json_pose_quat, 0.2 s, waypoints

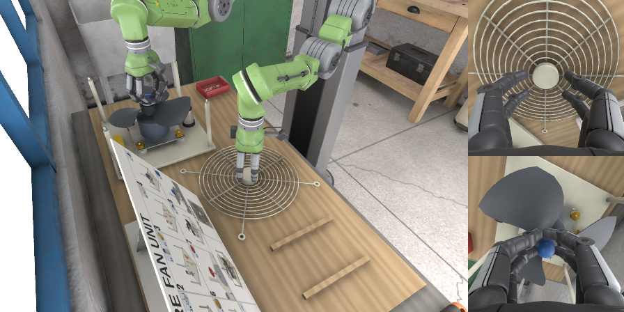R 649 -9 158, 0 0 -100, 97 26 0, 0, tips 18 -8 141, 18 1 138, -18 19 145, -18 -20 145. L 521 299 57, -1 -1 -100, 69 73 -1, 56, tips 19 36 146, 18 -36 147, -18 -36 146, -18 36 146. Base. Camera 880 723 630, -43 -58 -69, -81 58 1
{"right": {"position": [0.649, -0.009, 0.158], "rotation": [0.001, -0.610, -0.793, 0.000], "gripper": 0.000, "thumb": [0.018, -0.008, 0.141], "index": [0.018, 0.001, 0.138], "middle": [-0.018, 0.019, 0.145], "ring": [-0.018, -0.020, 0.145]}, "left": {"position": [0.521, 0.299, 0.057], "rotation": [0.002, -0.368, -0.930, 0.004], "gripper": 0.056, "thumb": [0.019, 0.036, 0.146], "index": [0.018, -0.036, 0.147], "middle": [-0.018, -0.036, 0.146], "ring": [-0.018, 0.036, 0.146]}, "base": [0.000, 0.000, 0.000]}

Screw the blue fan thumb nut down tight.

{"right": {"position": [0.652, -0.008, 0.160], "rotation": [0.002, -0.693, -0.721, 0.000], "thumb": [0.018, -0.006, 0.140], "index": [0.018, -0.002, 0.137], "middle": [-0.018, -0.007, 0.134], "ring": [-0.018, 0.006, 0.134]}, "left": {"ring": [-0.018, 0.037, 0.146]}}
